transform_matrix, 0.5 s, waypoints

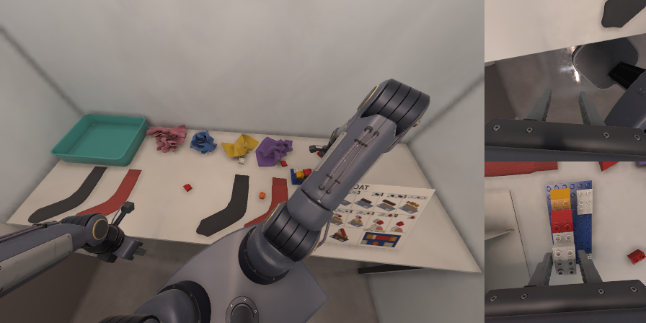R 204 -603 105, -1 0 -100, 80 -60 0, 40. L 293 198 201, 0 0 -100, -80 -60 0, 44. Base. Head -33 55. Camera 33 -41 811, 49 -31 -82, -54 -84 0
right matrix: 0.604 0.797 -0.009 0.204 0.797 -0.604 -0.004 -0.603 -0.009 -0.005 -1.000 0.105; gripper: 0.040
left matrix: 0.604 -0.797 0.000 0.293 -0.797 -0.604 0.002 0.198 -0.002 -0.001 -1.000 0.201; gripper: 0.044
base: 0.000 0.000 0.000
head: -0.568 0.954

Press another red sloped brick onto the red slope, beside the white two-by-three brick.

right matrix: 0.601 0.799 -0.007 0.208 0.799 -0.601 -0.005 -0.603 -0.008 -0.002 -1.000 0.126; gripper: 0.044
left matrix: 0.604 -0.797 0.000 0.293 -0.797 -0.604 0.002 0.197 -0.002 -0.001 -1.000 0.201
head: -0.567 0.954
